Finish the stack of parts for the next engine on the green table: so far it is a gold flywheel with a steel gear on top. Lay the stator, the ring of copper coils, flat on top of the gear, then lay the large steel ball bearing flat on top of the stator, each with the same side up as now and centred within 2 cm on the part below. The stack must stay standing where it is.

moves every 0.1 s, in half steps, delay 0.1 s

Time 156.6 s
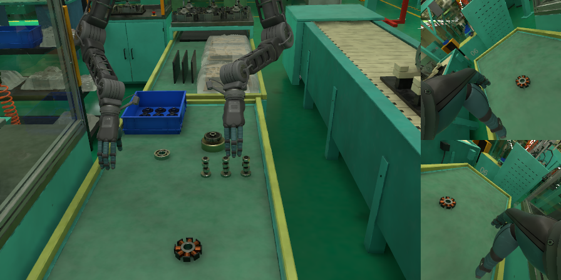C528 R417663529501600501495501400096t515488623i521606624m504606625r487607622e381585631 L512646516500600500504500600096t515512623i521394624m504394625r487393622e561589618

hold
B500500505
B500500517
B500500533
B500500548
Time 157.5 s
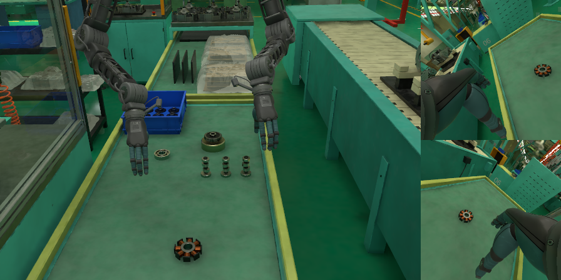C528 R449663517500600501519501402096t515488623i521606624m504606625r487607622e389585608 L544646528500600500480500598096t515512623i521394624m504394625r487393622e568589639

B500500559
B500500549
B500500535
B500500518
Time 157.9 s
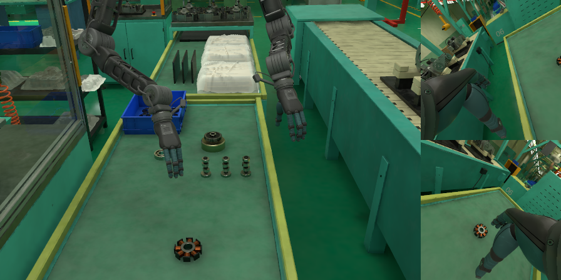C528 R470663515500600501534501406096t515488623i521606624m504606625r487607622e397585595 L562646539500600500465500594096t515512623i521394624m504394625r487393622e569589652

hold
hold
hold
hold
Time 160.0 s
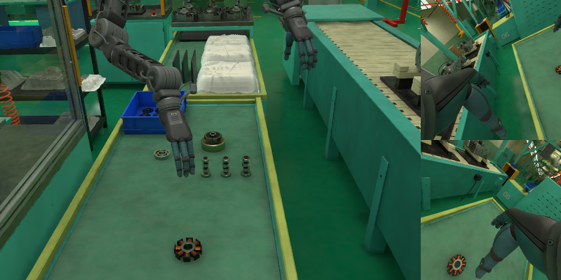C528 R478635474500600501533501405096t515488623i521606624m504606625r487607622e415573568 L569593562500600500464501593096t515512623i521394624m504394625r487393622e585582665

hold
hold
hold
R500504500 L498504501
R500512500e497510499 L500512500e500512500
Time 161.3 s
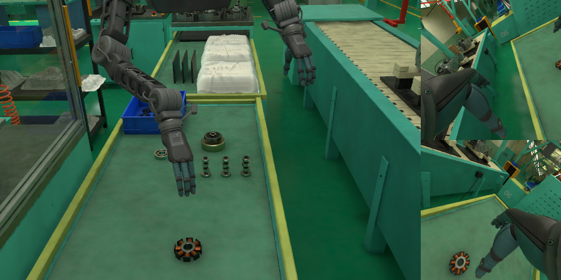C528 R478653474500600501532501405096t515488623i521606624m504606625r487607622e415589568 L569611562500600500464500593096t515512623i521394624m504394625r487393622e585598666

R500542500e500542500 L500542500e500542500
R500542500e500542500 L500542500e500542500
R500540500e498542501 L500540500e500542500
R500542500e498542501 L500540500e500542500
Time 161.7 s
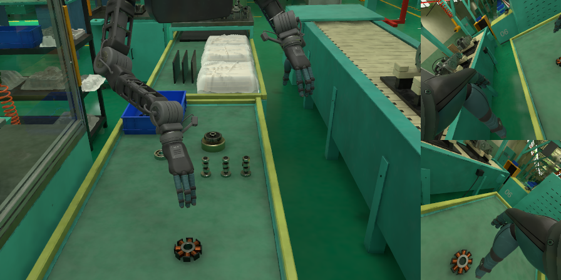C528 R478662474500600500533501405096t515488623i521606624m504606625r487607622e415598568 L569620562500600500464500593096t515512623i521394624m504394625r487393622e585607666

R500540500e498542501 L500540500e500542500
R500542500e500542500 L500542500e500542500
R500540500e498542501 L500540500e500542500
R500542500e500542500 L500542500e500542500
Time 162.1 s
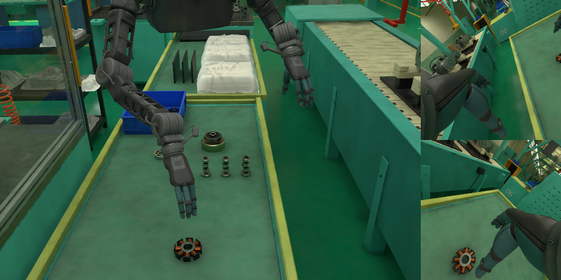C528 R478671474500600501532501405096t515488623i521606624m504606625r487607622e415608568 L569629562500600500464500593096t515512623i521394624m504394625r487393622e585616666

R500540500e498542501 L500540500e500542500
R500542500e500542500 L500542500e500542500
R500542500e500542500 L500542500e500542500
R500542500e500542500 L500542500e500542500
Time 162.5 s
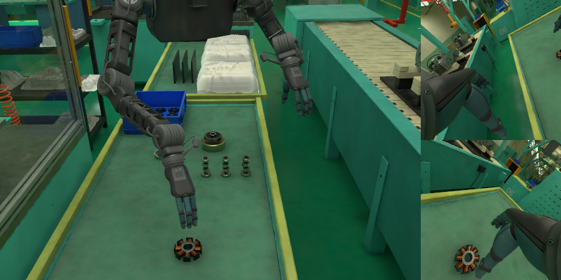C528 R478680474500600501532501405096t515488623i521606624m504606625r487607622e415617568 L569638562500600500464500593096t515512623i521394624m504394625r487393622e585625666

R500542500e500542500 L500542500e500542500
R500540500e498542501 L500540500e500542500
R500540500e500542500 L500540500e500542500
R500540500e500542500 L500540500e500540500
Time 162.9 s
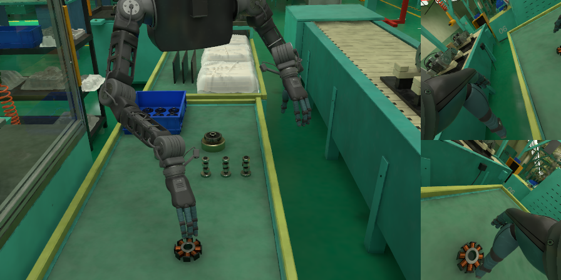C528 R478689474500600500532500405096t515488623i521606624m504606625r487607622e415626568 L569647562500600500464500593096t515512623i521394624m504394625r487393622e585634666

R500542500e500540500 L500542500e500540500
R500542500e500540500 L500542500e500540500
R499542498e500540500 L500542500e500540500
R500536500e497540499 L500536500e501540497
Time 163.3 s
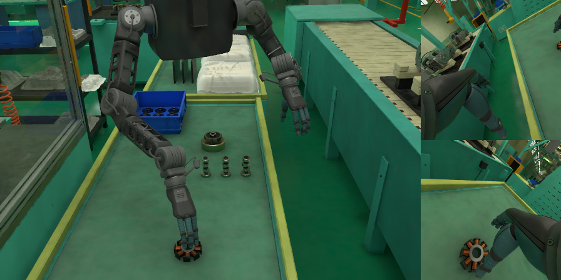C528 R478699474500600501532501405096t515488623i521606624m504606625r487607622e415635568 L569656562500600500464500593096t515512623i521394624m504394625r487393622e585643666

R500528500e494540499 L500528500e503540493
R500518500e496528501 L500518500e501528494
R500510500e498514501 Le501512497
R502502499e500502500 L500502500
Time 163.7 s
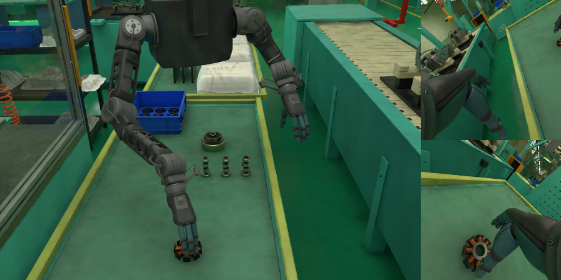C528 R478703474500600500532500405096t515488623i521606624m504606625r487607622e414641568 L569660562500600500464500593096t515512623i521394624m504394625r487393622e585649665

hold
hold
R499504503 L500502500
R497520509
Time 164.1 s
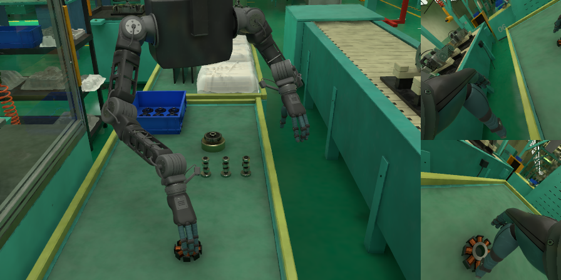C528 R478703474500600500532501405096t515488623i521606624m504606625r487607622e414641568 L569660562500600500464500593096t515512623i521394624m504394625r487393622e585649665

R494536516
R494548516497502499500
R497550507t500505501i500495501m500494500r500494500
R499544503500500500500t500512501i500488501m500488500r500488500
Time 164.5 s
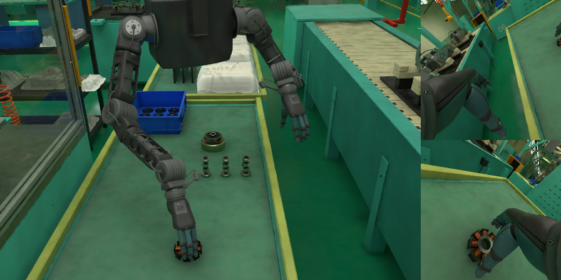C528 R477712477500600500532500405096t515489623i521604625m504605625r488605622e415643570 L569660562500600500464500593096t515512623i521394624m504394625r487393622e585649665

R500530500t500513501i500486501m500488500r500488500
R500516500t500512500i500495500m500488500r500488500
Rt500507501i500497501m500499500r500496500
Rt501525501i499487501m500496500
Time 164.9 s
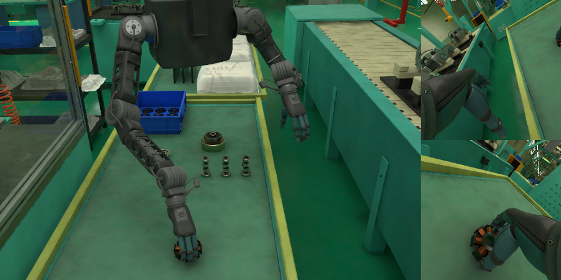C528 R477716477500600499532499405083t515498624i521596625m504595625r488590622e417643570 L569660562500600500464500593096t515512623i521394624m504394625r487393622e585649665

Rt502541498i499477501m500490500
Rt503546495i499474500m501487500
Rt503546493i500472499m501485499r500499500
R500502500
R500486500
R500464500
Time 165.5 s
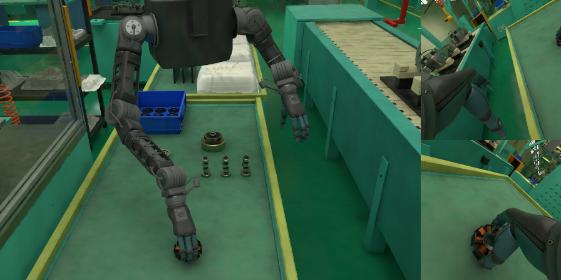C528 R477715477500600500532500405080t515501625i522596625m504596625r487591622e416643570 L569661562500600500464500593096t515512623i521394624m504394625r487393622e585649665

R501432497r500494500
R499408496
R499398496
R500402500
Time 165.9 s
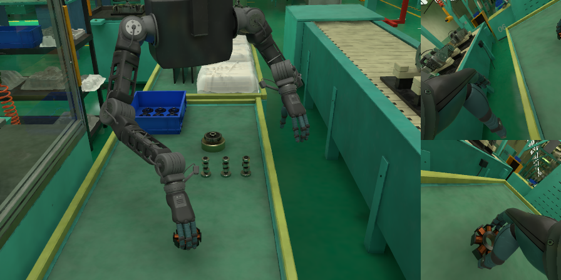C528 R477698477500600500532500405080t516501625i522596625m504596625r487590622e411642570 L569660562500600500464500593096t515512623i521394624m504394625r487393622e585649665

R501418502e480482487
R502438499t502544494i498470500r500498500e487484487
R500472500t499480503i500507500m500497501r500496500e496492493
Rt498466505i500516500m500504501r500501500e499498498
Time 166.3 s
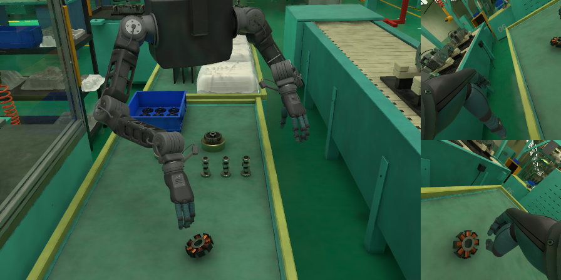C528 R477685477500600499532499405024t517537621i520571625m504581625r487585622e408639567 L569660562500600500464500593096t515512623i521394624m504394625r487393622e585649665

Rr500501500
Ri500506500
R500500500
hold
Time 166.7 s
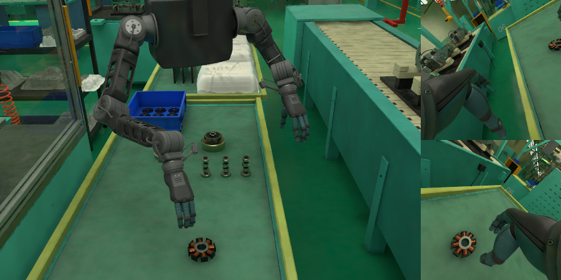C528 R477685477500600500532500405062t515509624i521585625m504585625r487586622e408639567 L569660562500600500464500593096t515512623i521394624m504394625r487393622e585649665

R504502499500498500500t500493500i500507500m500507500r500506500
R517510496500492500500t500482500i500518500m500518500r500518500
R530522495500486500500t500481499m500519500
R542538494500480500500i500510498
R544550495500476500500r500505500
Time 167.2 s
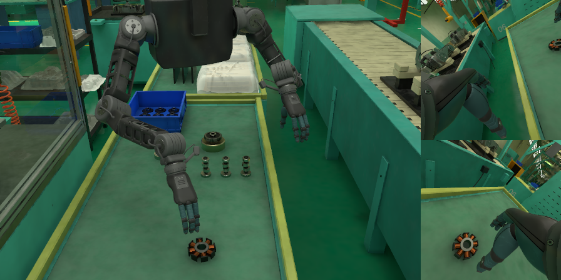C528 R481688476500600500539500408096t515490624i521603625m504604626r487603622e412639566 L569660562500600500464500593096t515512623i521394624m504394625r487393622e585649665

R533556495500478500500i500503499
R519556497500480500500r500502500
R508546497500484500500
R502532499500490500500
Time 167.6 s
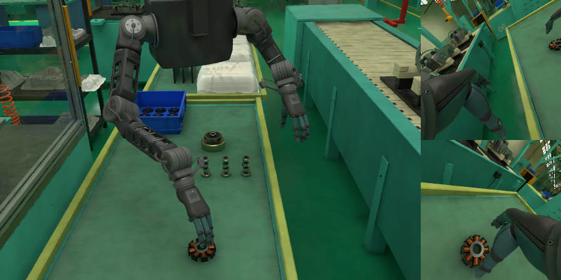C528 R488700475500600500553500415096t515488623i521604625m504606625r487607622e418638565 L569660562500600500464500593096t515512623i521394624m504394625r487393622e585649665

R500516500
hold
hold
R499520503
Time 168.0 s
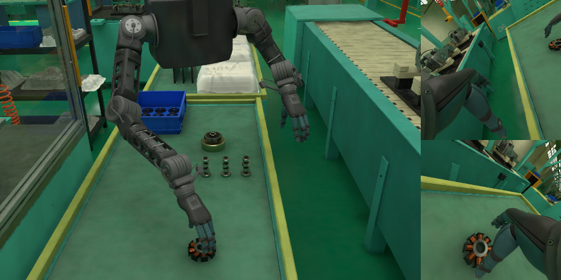C528 R488703475500600500556500417096t515488623i521605624m504606625r487607622e419638565 L569660562500600500464500593096t515512623i521394624m504394625r487393622e585649665

R497540507
R498550508
R501548504t500505501i500495501m500494500r500494500
R501538502t500511501i500488501m500488500r500488500
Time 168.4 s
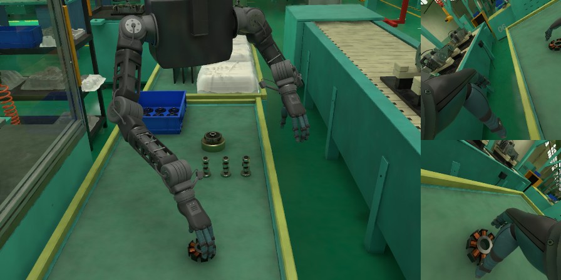C528 R487711476500600500556501417096t515488623i521605625m504606625r487606622e422639566 L569661562500600500464500593096t515512623i521394624m504394625r487393622e585649665

R500526500t500515501i500489500m500488500r500489500
R498514501t500513500i500500499m500488500r500489500
R498508501t500507501i500500501m500499500r500497500
Rt500524501i500488502m500494500
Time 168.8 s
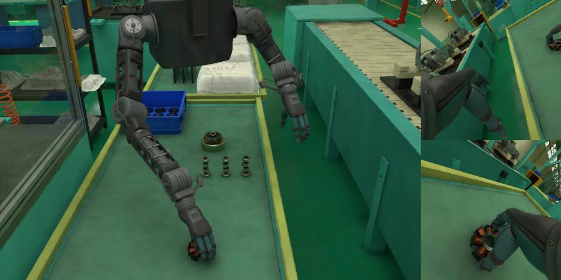C528 R488715476500600500556500417083t516498624i521598625m504595625r487591622e424640566 L569660562500600500464500593096t515512623i521394624m504394625r487393622e585649665

Rt501540498i500478502m500488500
Rt502546495i499476501m500486499
Rt503546494i499475500m501484499r500499500
R500498500
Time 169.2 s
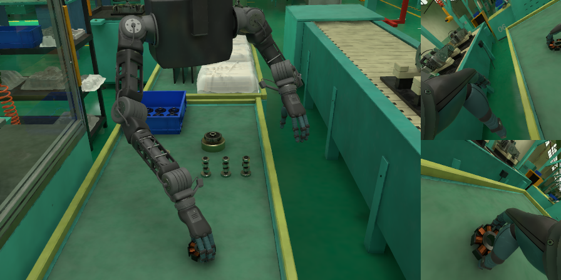C528 R487716476500600500556501417080t515501625i521596626m504595625r487592622e424640566 L569661562500600500464500593096t515512623i521394624m504394625r487393622e585649665

R500484500
R500462500
R501432497
R501408497
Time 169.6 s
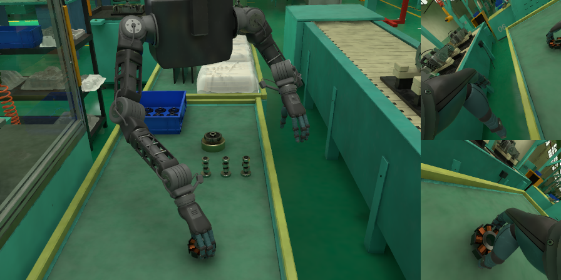C528 R487709477500600500556501417080t515501625i521597626m504596625r487592622e420640566 L569661562500600500464500593096t515512623i521394624m504394625r487393622e585649665

R501398497
R502402499
R502418499e477482486
R502436499
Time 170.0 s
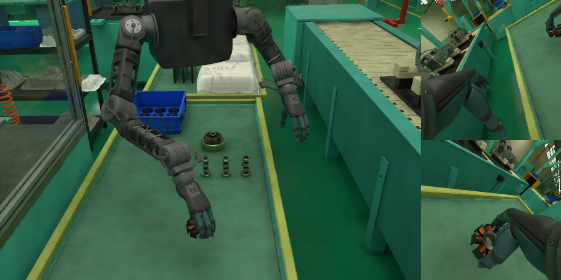C528 R488689477500600500556500417080t515501625i521597626m504596625r487592622e414637564 L569661562500600500464500593096t515512623i521394624m504394625r487393622e585649665

R499464498
hold
hold
hold
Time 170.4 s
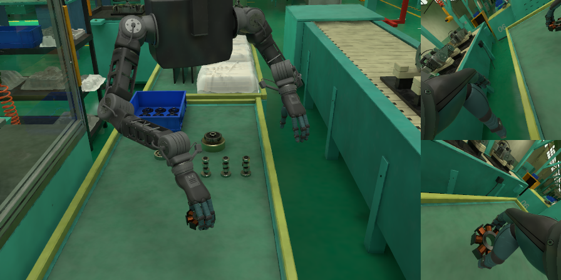C528 R487685476500600500556500417080t515501625i521597626m504596625r487592622e413636563 L569661562500600500464500593096t515512623i521394624m504394625r487393622e585649665

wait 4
R501496497
hold
hold
hold
B498501500
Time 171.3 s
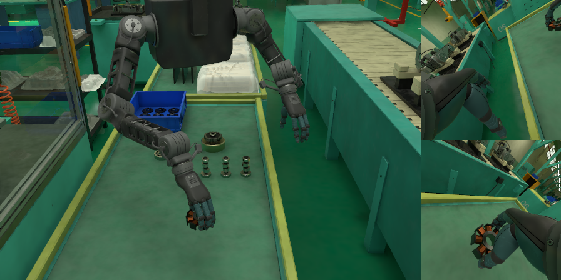C528 R487684476500600500556500417080t515501625i521597626m504596625r487592622e413636563 L569661562500600500464500593096t515512623i521394624m504394625r487393622e585649665

B491504498
B482508497
B472512495
R502502506 B462515494
